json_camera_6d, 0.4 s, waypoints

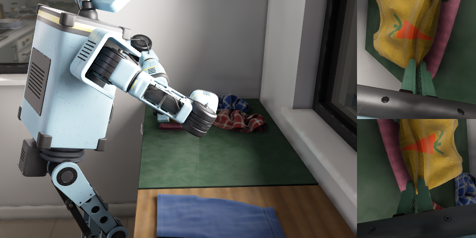R 54 -4 1775, -18 38 91, -3 -93 38, 7. L -57 -4 1777, 9 36 93, 4 93 -37, 5. Base. Camera 1533, 0 -93 -38
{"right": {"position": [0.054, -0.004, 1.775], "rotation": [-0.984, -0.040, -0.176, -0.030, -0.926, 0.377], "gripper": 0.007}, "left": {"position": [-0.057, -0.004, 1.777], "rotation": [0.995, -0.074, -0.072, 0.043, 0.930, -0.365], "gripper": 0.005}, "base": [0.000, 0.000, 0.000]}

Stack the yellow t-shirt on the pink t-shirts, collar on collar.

{"right": {"position": [0.054, -0.003, 1.773], "rotation": [-0.984, -0.037, -0.175, -0.032, -0.926, 0.375], "gripper": 0.018}, "left": {"position": [-0.057, -0.003, 1.774], "rotation": [0.995, -0.075, -0.072, 0.044, 0.929, -0.367], "gripper": 0.015}, "base": [0.000, 0.000, 0.000]}
